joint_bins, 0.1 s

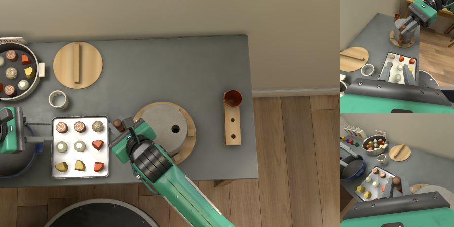R joints 15 34 -47 121 -150 54 5, 482 -39 145, 47 60 -65, 79 -62 1, 21. L joints -3 41 -22 126 65 -60 144, 423 137 160, 26 -72 -64, -94 -34 0, 34. Torso joints 777. Base. Camera 278 -223 1348, 21 4 -98, 20 -98 0

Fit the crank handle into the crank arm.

128 128 128 128 128 128 128 28 128 128 128 128 128 128 128 79 128 128 128 128
